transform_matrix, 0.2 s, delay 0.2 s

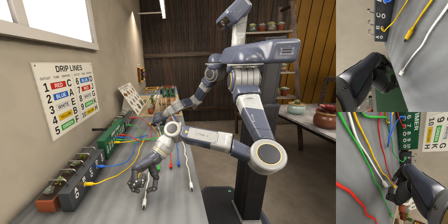R 472 -209 28, 16 -64 -75, 97 24 0, 9, tips 18 30 106, 17 65 108, 7 43 74, -10 40 66, -21 39 59. L 473 428 41, -1 65 -76, -100 -2 0, 9, tips 18 -30 106, 18 -64 108, 7 -43 74, -10 -40 66, -21 -39 59. Base. Camera 366 846 458, 3 -95 -30, -100 -2 -4
right matrix: -0.179 0.970 0.162 0.472 0.733 0.241 -0.636 -0.209 -0.657 0.004 -0.754 0.028; gripper: 0.009; thumb: 0.018 0.030 0.106; index: 0.017 0.065 0.108; middle: 0.007 0.043 0.074; ring: -0.010 0.040 0.066; little: -0.021 0.039 0.059
left matrix: 0.013 -1.000 -0.013 0.473 -0.756 -0.018 0.655 0.428 -0.655 0.001 -0.756 0.041; gripper: 0.009; thumb: 0.018 -0.030 0.106; index: 0.018 -0.064 0.108; middle: 0.007 -0.043 0.074; ring: -0.010 -0.040 0.066; little: -0.021 -0.039 0.059
base: 0.000 0.000 0.000

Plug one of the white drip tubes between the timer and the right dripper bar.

right matrix: -0.179 0.971 0.161 0.472 0.734 0.241 -0.635 -0.209 -0.655 0.005 -0.755 0.028; middle: 0.007 0.044 0.073
left matrix: 0.013 -1.000 -0.012 0.471 -0.754 -0.017 0.656 0.431 -0.656 0.001 -0.754 0.027; little: -0.021 -0.039 0.058
